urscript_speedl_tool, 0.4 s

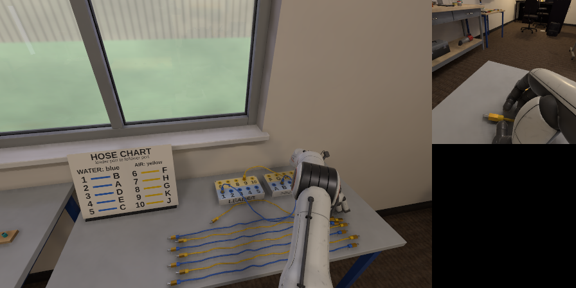R 572 765 624, 50 85 16, 30 0 -95, 10, tips 24 44 154, 25 90 157, 9 62 104, -14 58 91, -31 56 84. Base. Camera 775, 0 56 83, 100 0 0

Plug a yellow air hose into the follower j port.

speedl(in_tool([-0.006, -0.001, -0.099, 0.00, 0.00, 0.00]), a=5)
rq_move(235)
set_thumb([0.000, 0.000, 0.000])
set_index([0.000, 0.000, 0.000])
set_middle([0.001, 0.000, 0.002])
set_ring([0.000, -0.001, 0.007])
set_little([-0.001, 0.000, 0.003])
set_base([0.000, 0.000, 0.000])
